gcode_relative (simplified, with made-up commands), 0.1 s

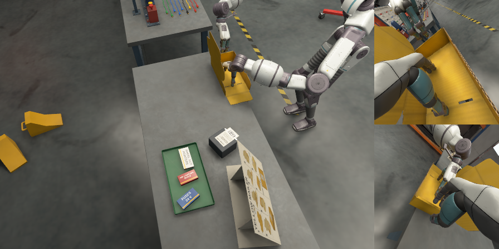R 750 -151 912, 14 0 -99, 7 100 1, 36, tips 22 30 153, 33 86 155, 6 86 154. L 779 57 820, 13 1 -99, -17 98 -1, 119, tips 22 12 151, 30 -130 153, 6 -130 154. Base. Camera 1248 1320 2149, -7 -58 -81, -97 22 -8

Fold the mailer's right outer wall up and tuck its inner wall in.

T1 G91 G1 X0.8 Y-0.1 Z-5.3 A0.0 B0.0 C0.0 S34.2
T2 G91 G1 X0.0 Y0.0 Z0.0 A0.0 B0.0 C0.0 S106.8
